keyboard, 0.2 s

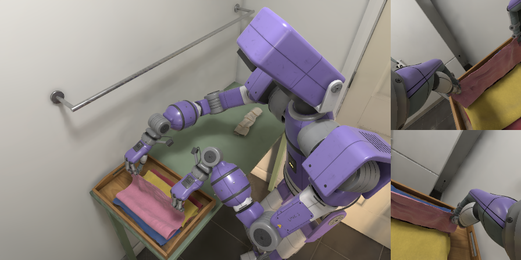R -255 848 677, -15 98 -15, -77 -21 -60, 0, tips 14 44 124, 22 52 126, 4 50 127, -13 47 122. L -81 848 532, -19 98 -11, 74 21 64, 0, tips 16 -42 126, 23 -52 126, 5 -48 126, -13 -47 122. Base. Camera 972, -1 68 74, 100 2 0

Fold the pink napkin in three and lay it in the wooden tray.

R> a3 r5 s3 j1 L> a4 r5 s3 j1
